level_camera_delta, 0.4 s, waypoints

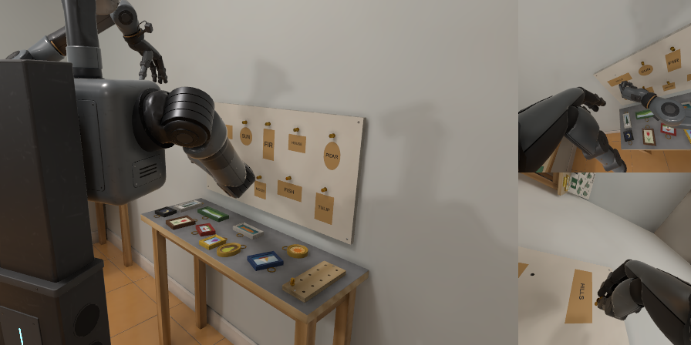R -180 201 1430, 62 15 77, -66 -42 62, 0, tips 16 41 122, 25 58 124, 6 56 124, -14 43 56. L -369 11 1238, 0 100 0, -34 0 -94, 96, tips 17 13 122, 29 -106 123, 6 -107 125, -18 -107 121. Base. Camera 596, 1 26 96, 100 -2 0

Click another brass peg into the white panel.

R484474558512500481500t507537479i498477489m500480489r500500500 L501501501 B500500500
